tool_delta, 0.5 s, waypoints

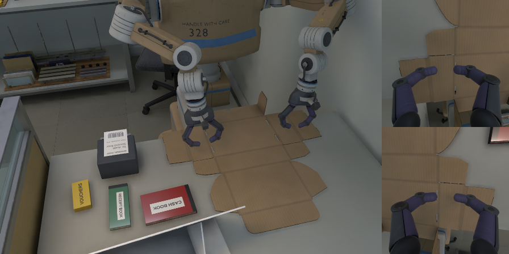R 32 769 760, 18 98 -13, -96 14 -23, 30, tips 0 -23 130, 0 23 130. L 337 769 831, -11 98 -19, -96 -15 -23, 29, tips 0 23 130, 0 -23 131. Base. Camera 832, -1 67 74, 100 2 0

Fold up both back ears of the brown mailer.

R529537533501501500501t500499500i500501500 L529462533499501500501t500501499i500500500 B500500500
